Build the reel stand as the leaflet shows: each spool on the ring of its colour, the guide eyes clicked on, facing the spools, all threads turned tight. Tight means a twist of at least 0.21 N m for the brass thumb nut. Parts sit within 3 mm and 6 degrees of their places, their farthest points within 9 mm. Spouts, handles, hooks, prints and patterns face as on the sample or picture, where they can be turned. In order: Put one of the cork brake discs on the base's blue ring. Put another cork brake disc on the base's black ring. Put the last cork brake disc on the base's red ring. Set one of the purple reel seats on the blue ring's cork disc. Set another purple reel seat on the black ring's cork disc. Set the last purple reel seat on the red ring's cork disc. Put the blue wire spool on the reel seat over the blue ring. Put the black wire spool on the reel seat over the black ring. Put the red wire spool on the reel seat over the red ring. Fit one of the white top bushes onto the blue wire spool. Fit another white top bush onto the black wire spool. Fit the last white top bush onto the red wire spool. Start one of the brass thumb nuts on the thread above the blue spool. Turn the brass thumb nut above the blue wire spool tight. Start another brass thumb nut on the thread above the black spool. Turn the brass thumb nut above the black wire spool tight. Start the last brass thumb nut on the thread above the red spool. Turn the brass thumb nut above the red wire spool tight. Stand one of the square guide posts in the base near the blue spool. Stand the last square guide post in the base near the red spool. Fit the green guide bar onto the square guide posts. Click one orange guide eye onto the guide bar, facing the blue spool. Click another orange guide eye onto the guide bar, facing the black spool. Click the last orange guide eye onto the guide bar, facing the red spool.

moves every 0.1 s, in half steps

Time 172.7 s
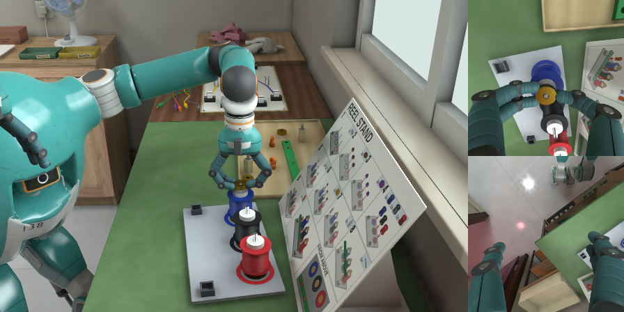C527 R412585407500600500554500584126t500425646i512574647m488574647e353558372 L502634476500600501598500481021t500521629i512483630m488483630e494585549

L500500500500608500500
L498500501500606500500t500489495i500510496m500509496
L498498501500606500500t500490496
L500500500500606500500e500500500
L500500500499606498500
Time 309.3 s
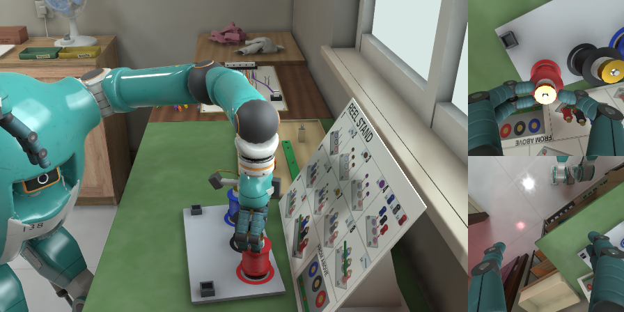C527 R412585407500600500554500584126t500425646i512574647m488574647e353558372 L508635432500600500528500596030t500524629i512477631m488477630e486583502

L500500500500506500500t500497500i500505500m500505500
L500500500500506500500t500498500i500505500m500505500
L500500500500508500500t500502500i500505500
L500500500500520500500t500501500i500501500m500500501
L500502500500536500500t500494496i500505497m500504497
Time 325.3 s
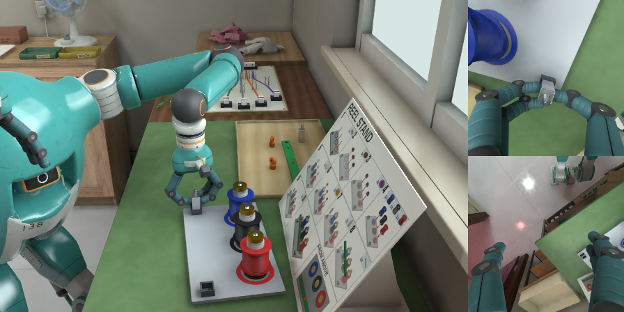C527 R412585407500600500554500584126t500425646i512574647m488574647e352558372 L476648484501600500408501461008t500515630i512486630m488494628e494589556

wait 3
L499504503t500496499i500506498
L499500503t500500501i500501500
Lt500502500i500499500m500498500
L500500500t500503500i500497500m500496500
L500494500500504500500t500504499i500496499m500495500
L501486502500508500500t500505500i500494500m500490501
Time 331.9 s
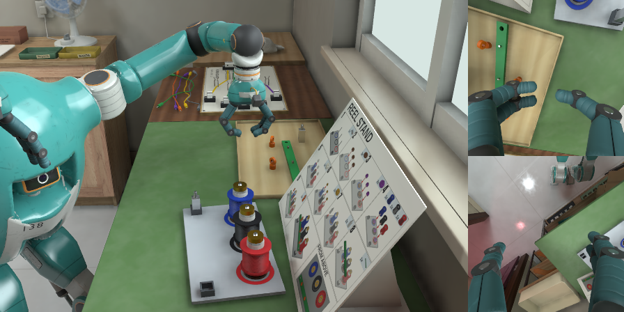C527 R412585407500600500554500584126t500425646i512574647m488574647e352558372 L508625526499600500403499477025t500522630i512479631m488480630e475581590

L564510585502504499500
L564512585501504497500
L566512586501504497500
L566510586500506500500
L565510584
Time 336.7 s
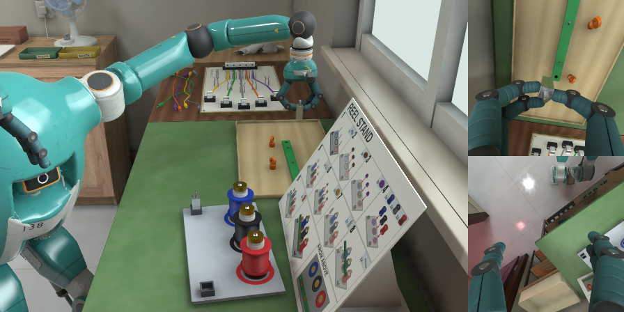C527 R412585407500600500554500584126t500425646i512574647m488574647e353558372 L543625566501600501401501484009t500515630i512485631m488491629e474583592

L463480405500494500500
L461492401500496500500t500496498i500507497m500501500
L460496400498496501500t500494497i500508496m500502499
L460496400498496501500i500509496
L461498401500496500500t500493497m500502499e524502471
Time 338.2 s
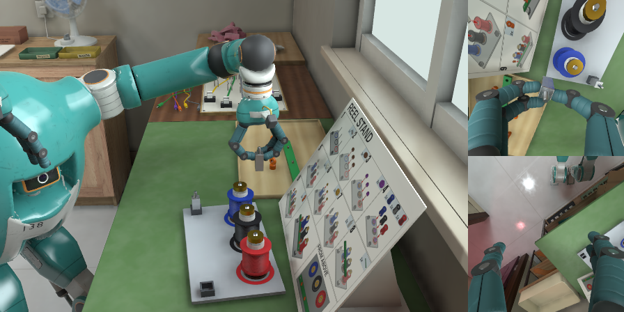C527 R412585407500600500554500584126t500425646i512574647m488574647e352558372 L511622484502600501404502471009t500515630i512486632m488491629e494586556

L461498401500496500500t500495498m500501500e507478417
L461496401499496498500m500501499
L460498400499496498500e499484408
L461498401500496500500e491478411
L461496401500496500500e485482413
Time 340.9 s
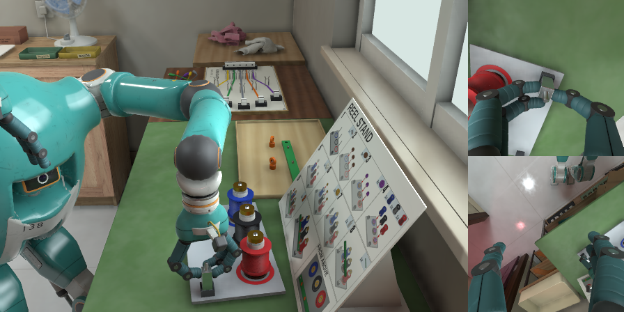C527 R412585407500600500554500584126t500425646i512574647m488574647e352558372 L485645420500600501408501460008t500515630i512486632m488492629e482591493

L500508500
L500506500
hold
L500504500i500509495
hold
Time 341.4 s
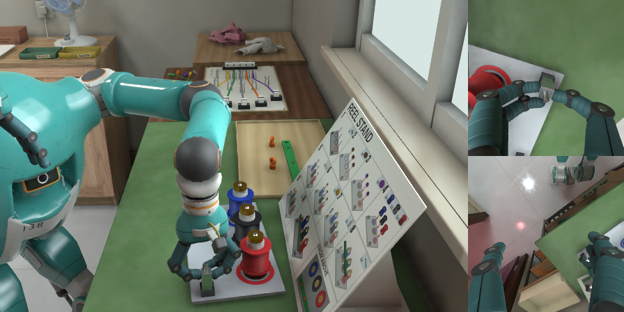C527 R412585407500600500554500584126t500425646i512574647m488574647e352558372 L485645419501600501408501460008t500515630i512486632m488492629e482592493

hold
L500510500
L500516500m500501500
L500520500
L500520500500500500500t500494497i500510495
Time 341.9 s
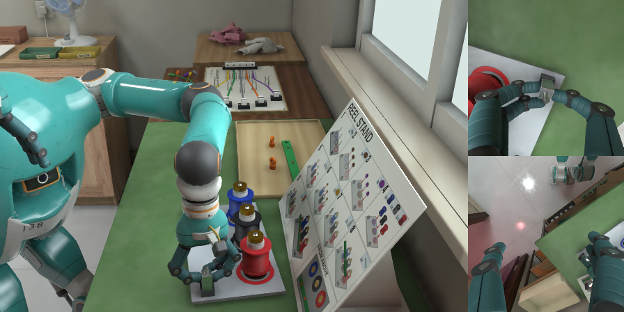C527 R412585407500600500554500584126t500425646i512574647m488574647e352558372 L485647419501600501408501460008t500514630i512485631m488493629e482593493

L500516500
Lm500501499
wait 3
L501504502t500497499i500506498
L500500500t500501500i500501500
L500498500t500502500i500499500m500498500
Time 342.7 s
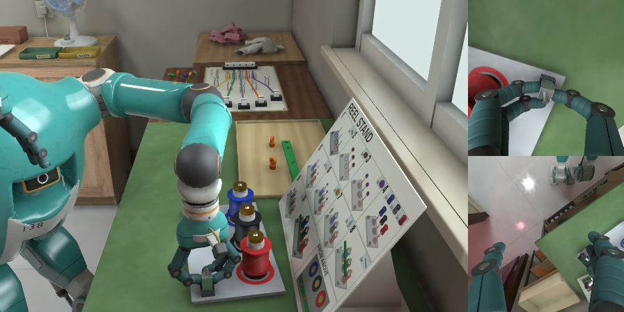C527 R412585407500600500554500584126t500425646i512574647m488574647e352558372 L485648419501600501408501460008t500515630i512485631m488494628e482593493

L500498500t500503500i500497500m500497500
L500490500500506500500t500504500i500496500m500495501
L501482502500512500500t500505500i500494500m500491502
L503478501498514501500t500503500i500497500m500491502
L503478501499514503500i500500499m500493502
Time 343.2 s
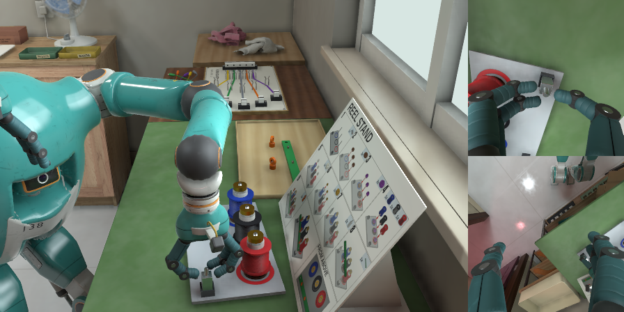C527 R412585407500600500554500584126t500425646i512574647m488574647e352558372 L486644420500600500405500468021t500520630i512480631m488485629e482592494

L503486501501510502500m500496501
Lm500497501
hold
hold
Lt500495499i500504500m500504500
Lt500494499i500505500m500505500
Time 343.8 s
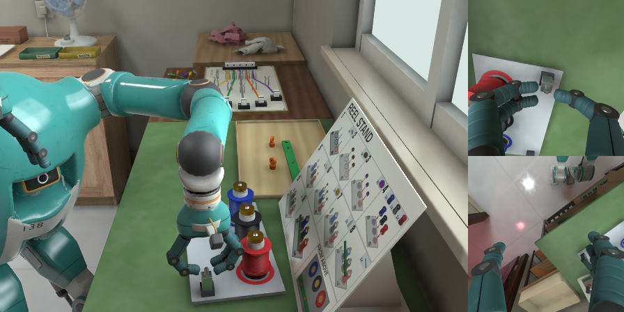C527 R412585407500600500554500584126t500425646i512574647m488574647e352558372 L486643420500600501404500471019t500518630i512483630m488483631e482591493

hold
Lt500497500i500505500m500505500
Lt500498500
Lt500501500i500501500m500501500
Lt500494496i500505497m500506497
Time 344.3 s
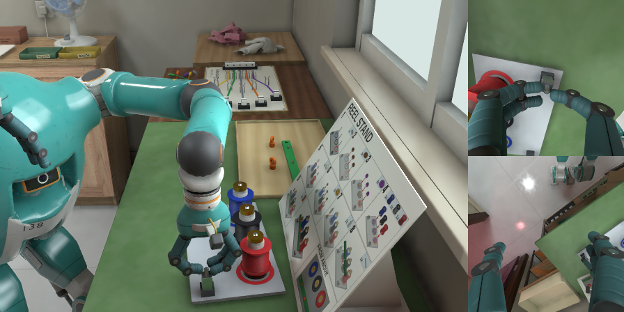C527 R412585407500600500554500584126t500425646i512574647m488574647e352558372 L486643420500600501404500471010t500514629i512488630m488488630e482591493

Lt500499499i500502499m500502499
Lt500494497i500506498m500506498
Lt500500501i500500501m500500501
Lt500501502i500498502m500497502
L500502500i500497502m500496502
L500506500t500502502
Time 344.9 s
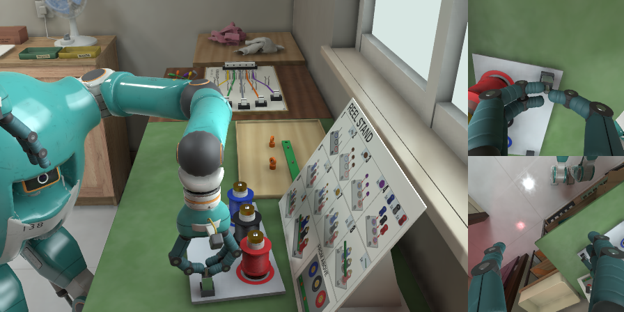C527 R412585407500600500554500584126t500425646i512574647m488574647e352558372 L486643420500600501404500471005t500512628i512490630m488490630e482591493

L500508500t500501501
L500506500
L500512500
L500518500
L500522500i500500501
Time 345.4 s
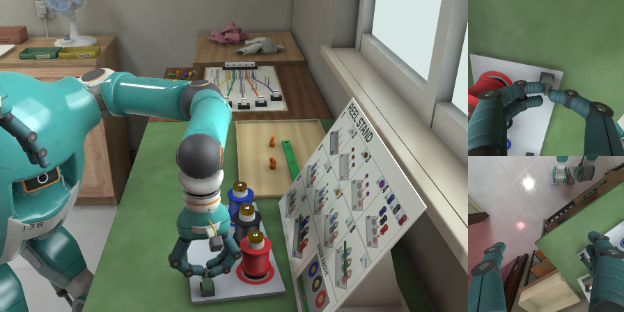C527 R412585407501600500554500584126t500425646i512574647m488574647e352558372 L486644420500600500404500471006t500512628i512489629m488489631e482592494

L500526500
L500532500
L500536500t500502502i500498502
L500536500503500501500t500499501i500501501m500503498
L501534502t500496500i500503501m500506497
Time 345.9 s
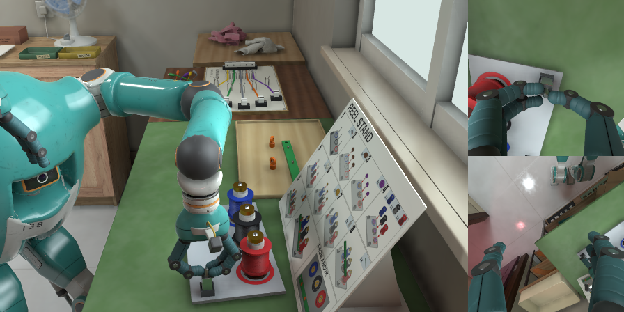C527 R412585407501600500554500584126t500425646i512574647m488574647e352558372 L485645419500600499404500471005t500511625i512489626m488489630e482592494

Lt500492498i500507500m500509495
Lt500490497i500510499m500509495
Li500509499
Lt500493498i500508500m500502499
Lt500494499i500507500m500499501
Lt500496500i500506501m500498502
L504530502t500497500i500504501
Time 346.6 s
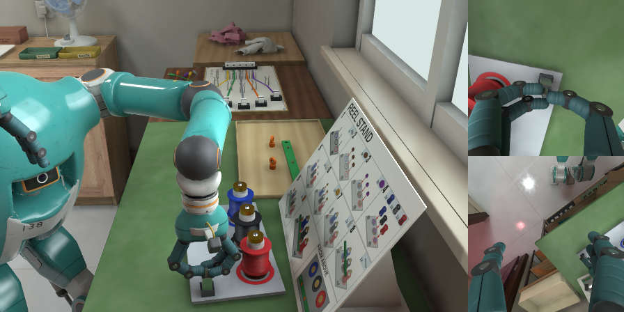C527 R412585407501600500554500584126t500425646i512574647m488574647e352558372 L485645419501600499404500471000t500509625i512488626m488497626e482592494

L504518502t500499500i500502501m500500499
L504504502t500501500i500499500
L502500503t500502500i500498500m500499499
L501496502t500503500i500496500m500497500
L501482502t500505501i500495500m500495500
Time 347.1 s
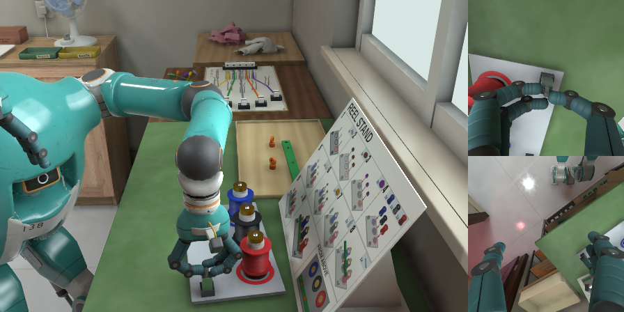C527 R412585407500600500554500584126t500425646i512574647m488574647e353558372 L486645420500600501404500471002t500511625i512487626m488496626e482592494

L500464500t500512504i500488503m500483503
L499442498t500512504m500482504
L501424502t500510504i500493504m500485504
L507418519
L517426541m500496502
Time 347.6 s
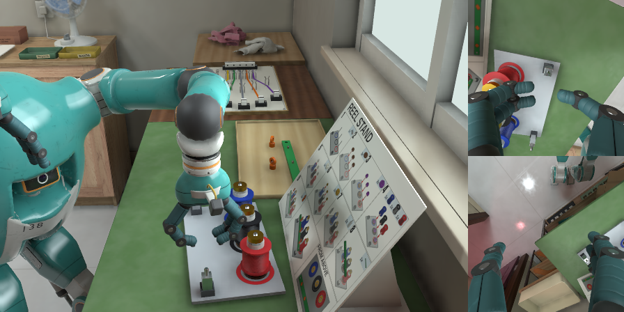C527 R412585407500600500554500584126t500425646i512574647m488574647e352558372 L486628421500600500404500471030t500525630i512476630m488478630e481583494

L529454569500504500500t500501500m500498501
L539488591500508500500e545488590
L543508601501508502500m500499500e545502601
L541514602501506502500
L543514601500506500500
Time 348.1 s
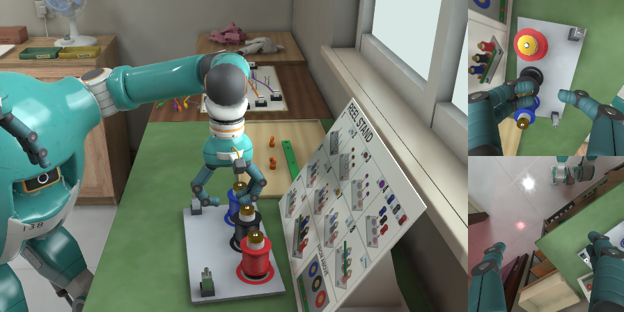C527 R412585407500600500554500584126t500425646i512574647m488574647e352558372 L497624448500600500403500477033t500526630i512476630m488476631e491581517

L543514601500506500500
L543514601501506502500
L542514599503506501500
L543514601502506499500
L543514601500506500500e493504594
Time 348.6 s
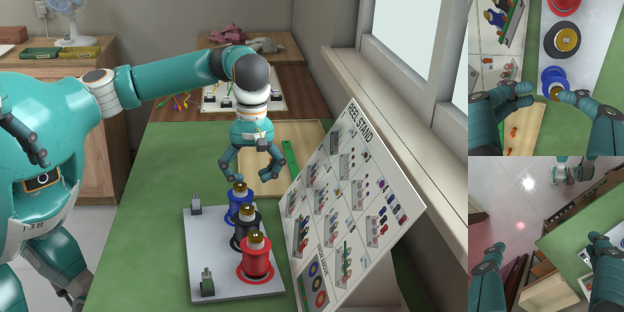C527 R412585407500600500554500584126t500425646i512574647m488574647e352558372 L509628476500600500402500482033t500526630i512476630m488476631e495585545

L543514601501506502500e487500588
L543514601501506502500e482502587
L542514599500506500500e479502579
L542514599500506500500
L543512601502506499500
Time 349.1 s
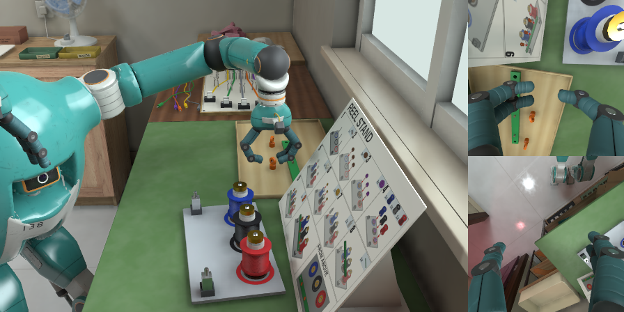C527 R412585407501600500554500584126t500425646i512574647m488574647e352558372 L520632504500600500401500488033t500526630i512476630m488476631e490585568

L543514601502506499500
L543514598500506500500
L543514601500506500500
L543514601500508500500
L540516597500510500500
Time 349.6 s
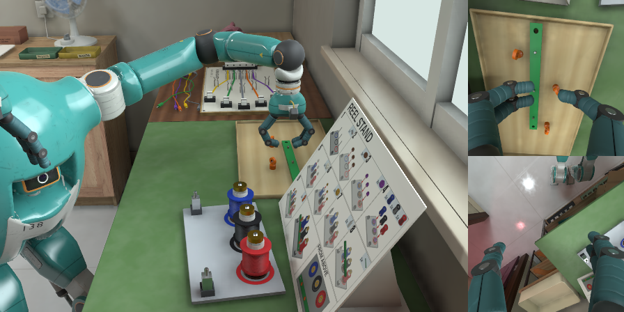C527 R412585407500600500554500584126t500425646i512574647m488574647e352558372 L531635528500600500400500494033t500526630i512476630m488476631e481585584

L535520582
L528524563502502499500
L516524537
L506520517
L500512504
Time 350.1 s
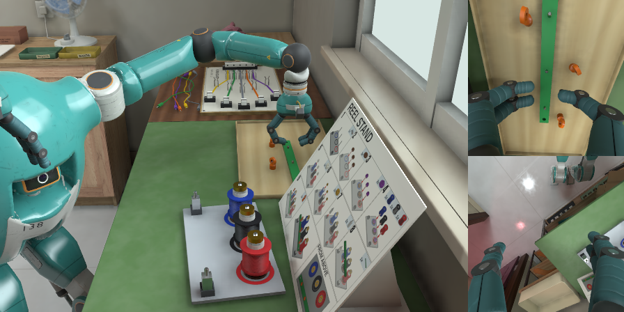C527 R412585407500600500554500584126t500425646i512574647m488574647e352558372 L537641543500600500400500497033t500526630i512476630m488476631e478585588

hold
hold
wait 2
L501518497
L501538497
L501548497
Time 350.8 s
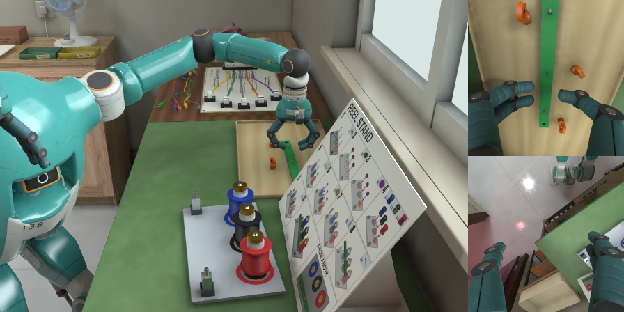C527 R412585407500600500554500584126t500425646i512574647m488574647e352558372 L537645543500600501400500497033t500526630i512476630m488476631e478586588

L501548497
L500542500
L500532500
L500516500
hold
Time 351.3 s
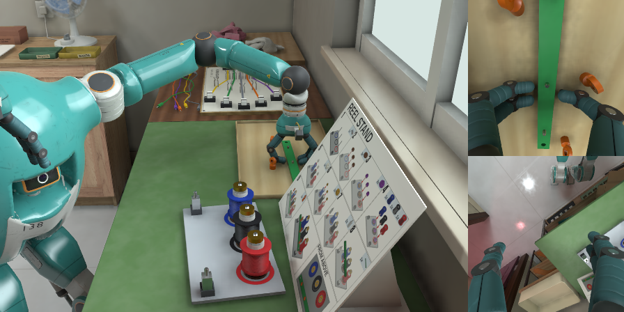C527 R412585407500600500554500584126t500425646i512574647m488574647e352558372 L537655543500600501400500497033t500526630i512476630m488476631e479588588

hold
hold
L500500500t500491500i500508500m500508500
Lt500488500i500512500m500512500
L500502500t500494500i500505500m500506500
Lt500499498i500501499m500501499
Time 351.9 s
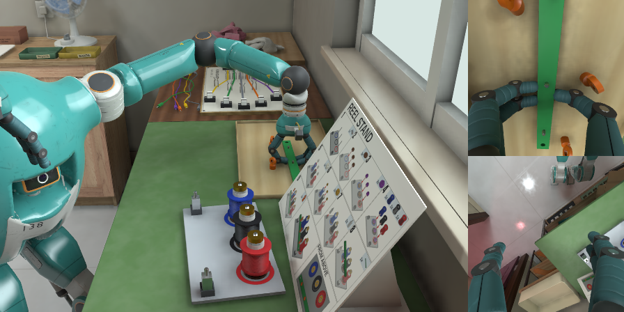C527 R412585407500600500554500584126t500425646i512574647m488574647e352558372 L537655543500600501400500497020t500519631i512482631m488482632e479588588

L500502500t500494494i500505496m500504496
Lt500488491i500510493m500509493
Lm500510494
Lt500486493i500512495m500512495
Lm500511496
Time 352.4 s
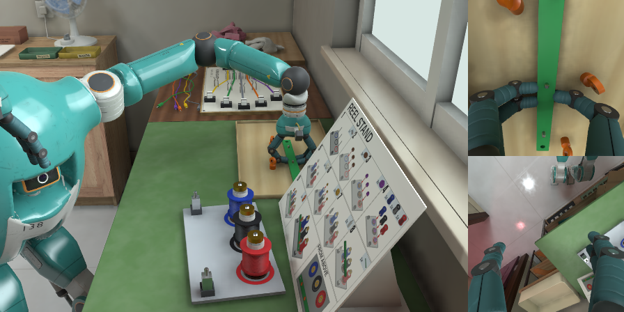C527 R412585407500600500554500584126t500425646i512574647m488574647e352558372 L537655543500600501400500497019t500518628i512482629m488482629e479588588

hold
L500496500
L500486500
L500470500
L500446500
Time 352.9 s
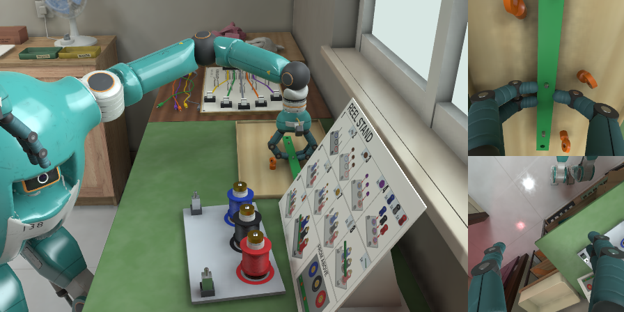C527 R412585407500600500554500584126t500425646i512574647m488574647e352558372 L537651543500600501400500497018t500518628i512482630m488482630e479587588

L497424499
L484408494
L468406487
L442428475
L418456464500498500500
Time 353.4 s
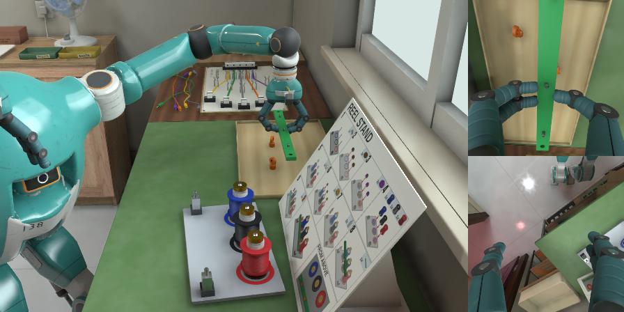C527 R412585407500600500554500584126t500425646i512574647m488574647e352558372 L527629539500600500400500497018t500518629i512482630m488482630e476583590

L412478447501496502500
L417492432
L429498417499498503500e517494478
L438498409498496501500e531496459
L448494403498494501500
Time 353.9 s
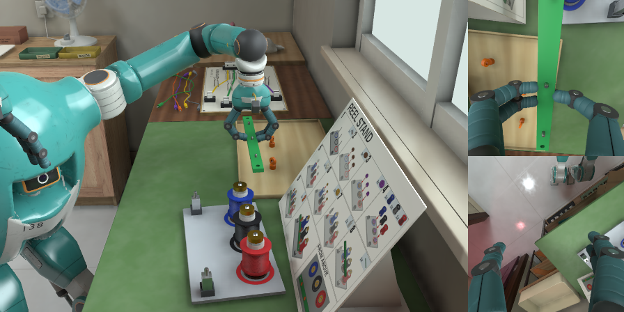C527 R412585407500600500554500584126t500425646i512574647m488574647e353558372 L507627518500600501400500493018t500518629i512482630m488482630e478581587

L454498401
L457496399498496501500
L456496400
L456496400498496501500e535496414
L457496399
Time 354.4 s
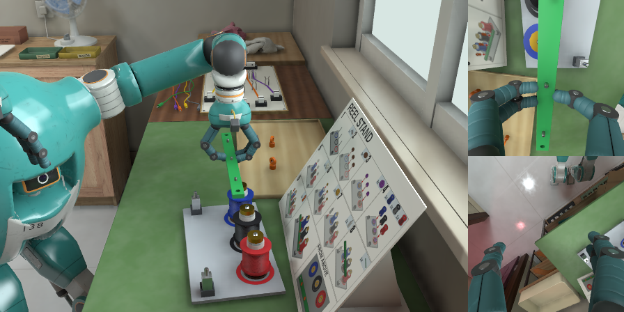C527 R412585407500600500554500584126t500425646i512574647m488574647e353558372 L497626493500600500401500490018t500518629i512482630m488482630e490582565

L457494399500496500500
L457496399500496500500
L457498399498496501500
L460502403498496501500
L462518410e499504413
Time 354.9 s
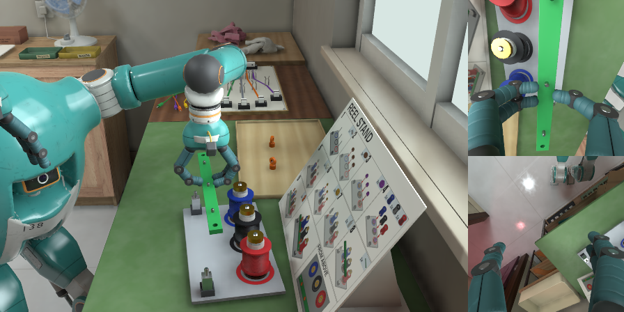C527 R412585407500600500554500584126t500425646i512574647m488574647e353558372 L484626463499600500401499486018t500518629i512482630m488482630e494583537

L468538423497498499500e496508427
L481552455
L493554485
L500538500500500500500
L500522500
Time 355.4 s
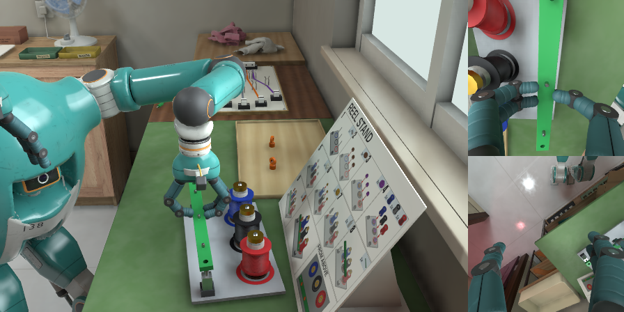C527 R412585407500600500554500584126t500425646i512574647m488574647e353558372 L480637455499600500401499485018t500518629i512482630m488482630e495587527

hold
hold
hold
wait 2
L501502502494500506500
L504504502493500511500
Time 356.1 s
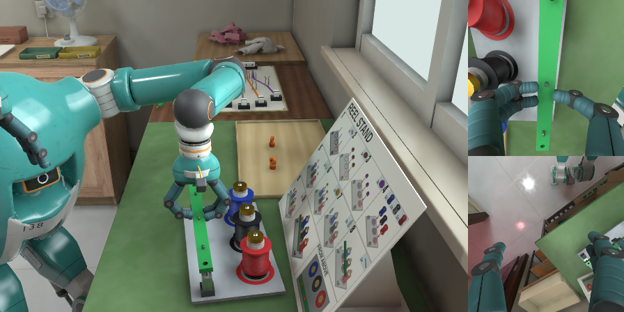C527 R412585407500600500554500584126t500425646i512574647m488574647e352558372 L480638454498600498401498485018t500518629i512482630m488482630e495588528

L504506502494500509500
L501508502498500504500i500512494
L500510500
L499508498
L500506500
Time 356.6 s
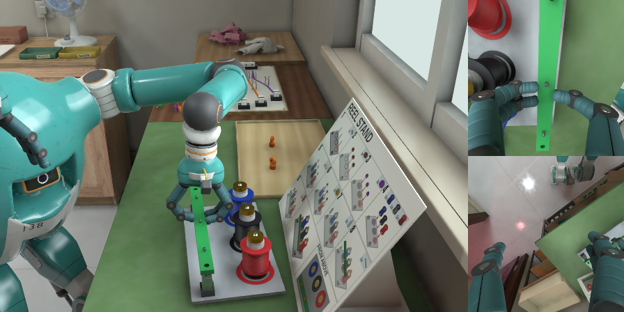C527 R412585407500600500554500584126t500425646i512574647m488574647e352558372 L481640455493600496401493485018t500518629i512482630m488482630e495590530

hold
hold
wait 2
L500506500
L500514500
L500518500
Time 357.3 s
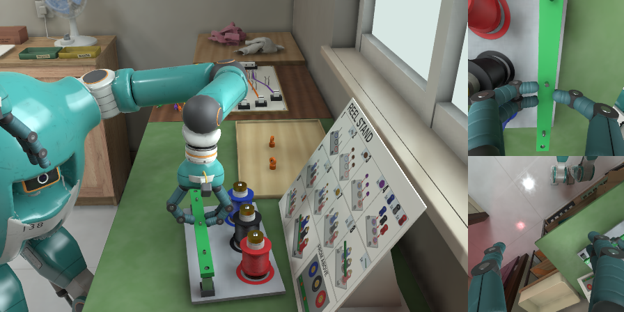C527 R412585407500600500554500584126t500425646i512574647m488574647e352558372 L481642455494600496401493485018t500518629i512482630m488482630e496591530

L500514500
L500510500
L500510500500500500500
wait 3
L500506500t500493497i500507497m500506498
L500502500t500500501i500501500m500501500
Lt500502500i500499500m500499500
L500500500t500503500i500497500m500497500
Lt500504500i500496500m500496500
